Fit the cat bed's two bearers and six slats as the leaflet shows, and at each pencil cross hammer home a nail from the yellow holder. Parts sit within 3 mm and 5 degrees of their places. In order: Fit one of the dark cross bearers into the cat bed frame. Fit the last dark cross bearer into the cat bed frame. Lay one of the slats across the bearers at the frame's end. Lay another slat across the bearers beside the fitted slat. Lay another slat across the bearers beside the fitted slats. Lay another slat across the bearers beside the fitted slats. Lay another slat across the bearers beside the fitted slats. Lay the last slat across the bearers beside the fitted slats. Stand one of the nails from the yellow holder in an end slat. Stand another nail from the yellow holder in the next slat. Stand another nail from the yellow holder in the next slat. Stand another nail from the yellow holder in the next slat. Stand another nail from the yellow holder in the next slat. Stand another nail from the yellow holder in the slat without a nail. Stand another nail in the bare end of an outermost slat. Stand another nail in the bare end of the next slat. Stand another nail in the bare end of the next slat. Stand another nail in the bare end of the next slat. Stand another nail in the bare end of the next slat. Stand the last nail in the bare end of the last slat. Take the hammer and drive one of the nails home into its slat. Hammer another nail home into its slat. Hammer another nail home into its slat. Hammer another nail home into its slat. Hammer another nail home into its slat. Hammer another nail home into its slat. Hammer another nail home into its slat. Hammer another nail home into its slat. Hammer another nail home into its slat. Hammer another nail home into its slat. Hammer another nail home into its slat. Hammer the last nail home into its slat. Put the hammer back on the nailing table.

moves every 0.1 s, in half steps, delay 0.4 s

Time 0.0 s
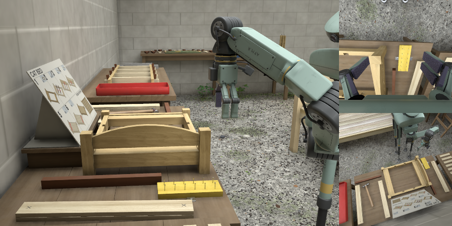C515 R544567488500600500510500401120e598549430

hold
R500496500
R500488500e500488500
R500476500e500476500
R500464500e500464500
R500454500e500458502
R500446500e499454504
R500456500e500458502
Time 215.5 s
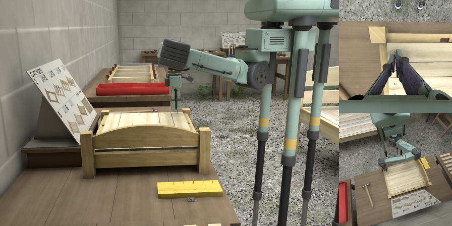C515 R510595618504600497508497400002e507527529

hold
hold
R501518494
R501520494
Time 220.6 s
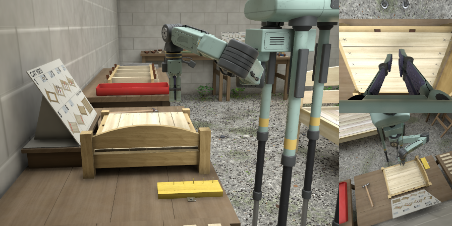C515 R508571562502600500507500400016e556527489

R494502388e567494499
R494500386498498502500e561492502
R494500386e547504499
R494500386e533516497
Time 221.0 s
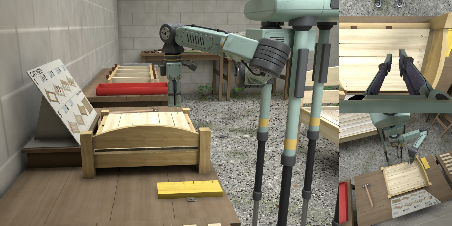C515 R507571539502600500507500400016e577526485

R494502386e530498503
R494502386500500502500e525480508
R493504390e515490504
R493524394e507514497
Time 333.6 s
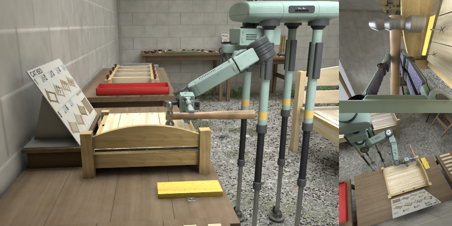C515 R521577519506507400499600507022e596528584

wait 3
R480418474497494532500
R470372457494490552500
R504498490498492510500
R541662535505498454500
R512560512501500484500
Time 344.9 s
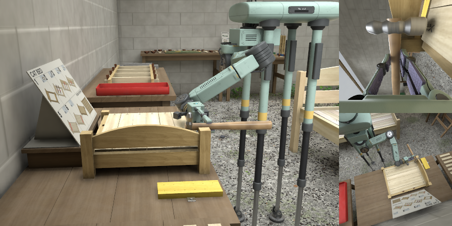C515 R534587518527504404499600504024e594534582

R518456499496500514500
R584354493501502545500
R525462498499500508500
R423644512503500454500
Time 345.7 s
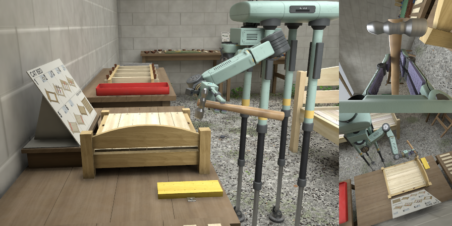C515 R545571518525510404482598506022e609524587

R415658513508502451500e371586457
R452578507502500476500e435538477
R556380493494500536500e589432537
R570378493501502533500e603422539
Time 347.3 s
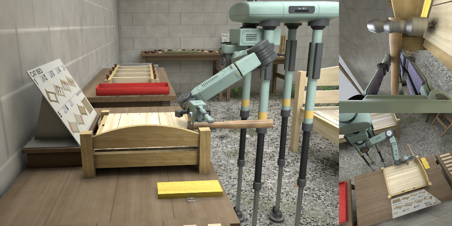C515 R535587518527505404500600505023e594533582

R516454499496500514500
R578352492503502545500
R521460497501500508500
R425650514508502453500
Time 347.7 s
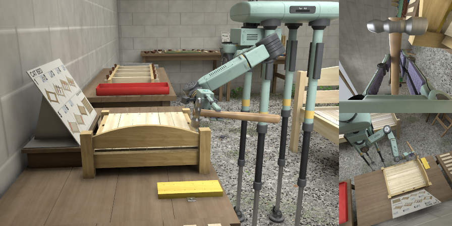C515 R539582518525509404493599507022e600530584

R438616510503502466500
R533420495494500525500e563460522
R574360492502502541500e623420542
R504496501503502496500
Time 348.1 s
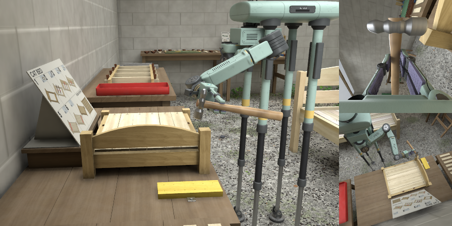C515 R544571518526509404482598505022e607524587

R421660516508502451500
R456578507502502476500
R552380492494500536500
R568376491501502535500
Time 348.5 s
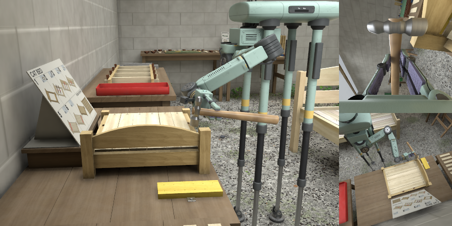C515 R544571517526508404481598503022e607524587

R485534504500500486500
R421664516504500450500
R475540506498500488500e468528487
R567354488495500544500
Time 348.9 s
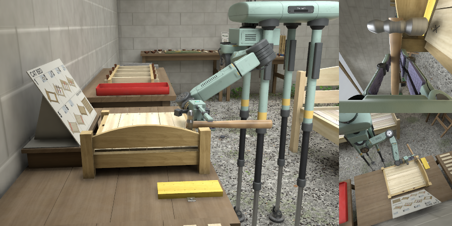C515 R539579518525509404488599506022e602527585

R555362497500500528500
R467488517501500482500
R421582524500500460500
R453570513498500475500
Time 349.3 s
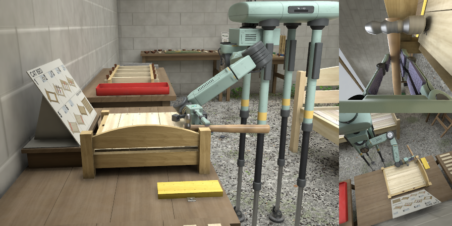C515 R535587519526506404496600505023e595532583

R497526506
R504506503
hold
R498500500
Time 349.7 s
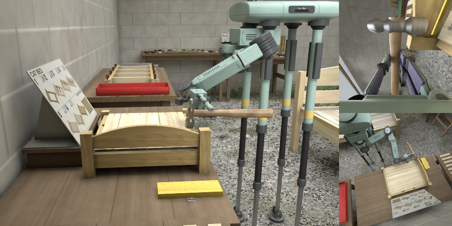C515 R535578520526508404497600507022e597526585

hold
hold
R542450490496502524500
R586400481493506545500e631442545
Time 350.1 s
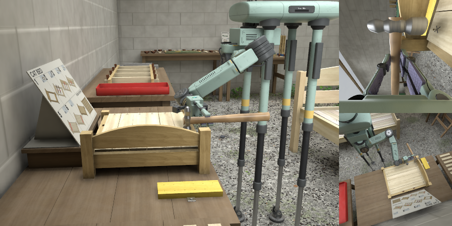C515 R534581521526507404499600507022e595528584

R572430483495506532500e613490530
R492544497499502492500e499554484
R422642508502500460500e393594448
R409656514504500452500
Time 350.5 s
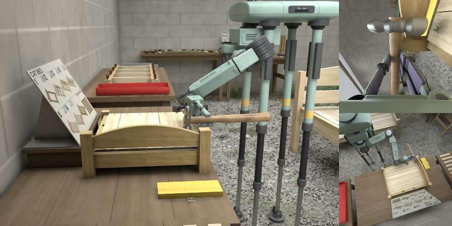C515 R536579520525508403494600506022e598526585

R485522506501500492500
R574380494504504539500
R589364488498500536500
R493516503502502490500
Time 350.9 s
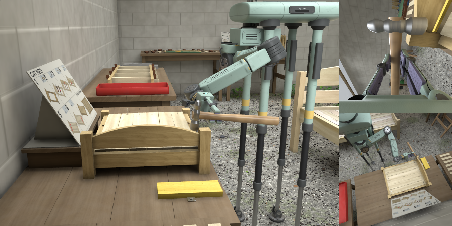C515 R539582518522508403492600506022e603532584

R407662513508500451500e364592452
R452576507503500478500e441546476
R560384493496502536500
R584366491500502536500
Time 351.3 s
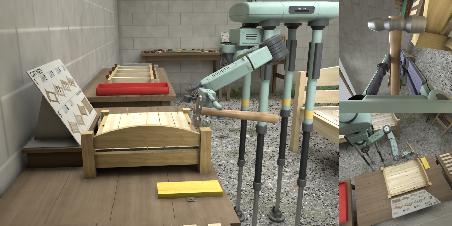C515 R545571518522508403481598504022e611525588

R493514503499500492500
R407664512504500450500
R452574507499500480500
R562384494496500538500e600438536
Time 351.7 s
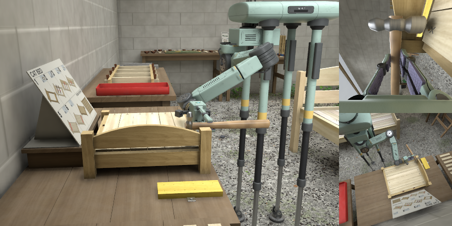C515 R540581518522508403489599506023e605531585

R582368493504504537500
R496512501501502492500
R407660512504500450500
R452574507499500480500
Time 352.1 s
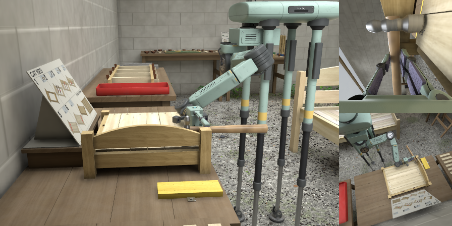C515 R534589519524503403498600503023e595536582

R559388495494500536500
R586366493498502538500
R489518502501500492500e481514493
R407660512504500450500e362600450
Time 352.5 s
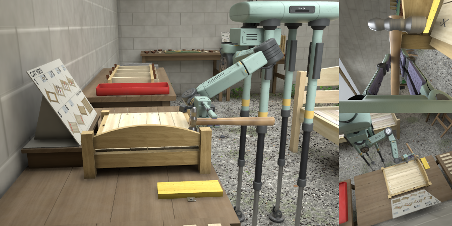C515 R536588519523507403499600507022e598534583

R455572505500500478500
R562386494494500536500
R582368493502502539500
R491516503501500492500
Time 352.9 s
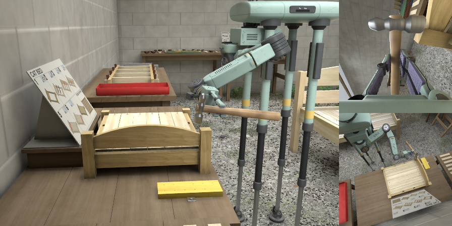C515 R543576518522509403486599506023e608527586

R409660512504500452500
R456570507499500480500
R561384496494502536500e600438536
R584368491500502536500
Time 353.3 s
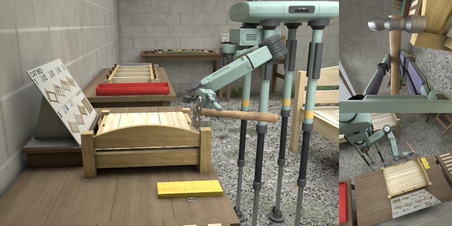C515 R545572518521510403482598506022e611525588

R494514501501500494500
R407660512504500452500
R450580508503502478500
R562386494493498531500
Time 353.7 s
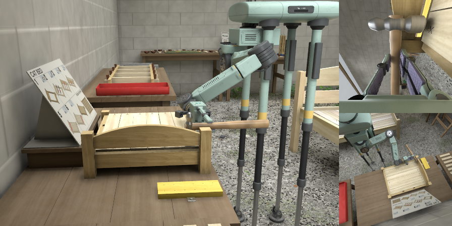C515 R539581519522508403490599506022e603530585

R584366493498498536500
R494512501499500492500e487512494
R409660512506502450500
R456576507501500478500
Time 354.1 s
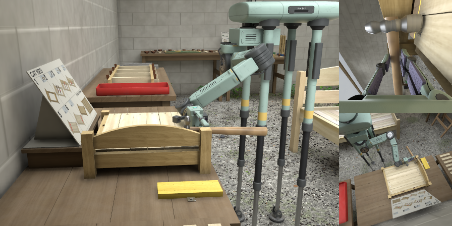C515 R534589519522506403498600506023e596534582

R562384494496502536500
R584366493500502538500
R494514501501500494500
R409658512504500452500
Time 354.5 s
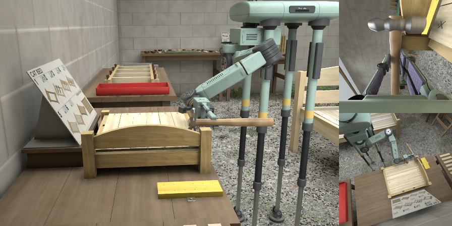C515 R536589519523506403499600506023e597534583

R454572507500500478500
R561384496496500536500e600436536
R584368491502502539500
R494516501501502492500
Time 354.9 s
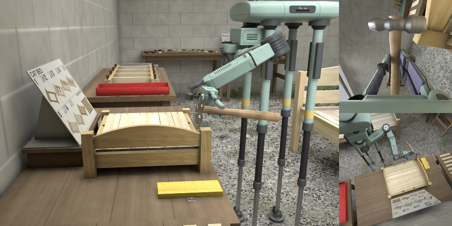C515 R543577518522509403486599506023e607527586

R409658512504500450500
R456574507501500478500
R560386493494500536500
R588344492502502539500
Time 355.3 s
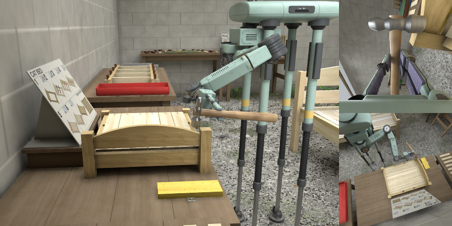C515 R545573518521510403482598506022e610525588

R493452507501500496500
R423560516502500464500
R431578513501500470500
R483538505
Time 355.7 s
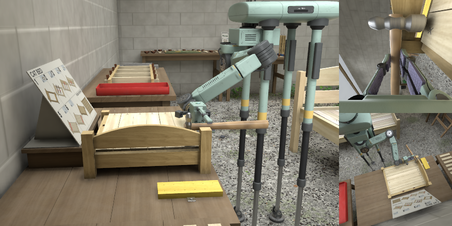C515 R540581518522508403489599505023e603528585

hold
R502500500
hold
hold
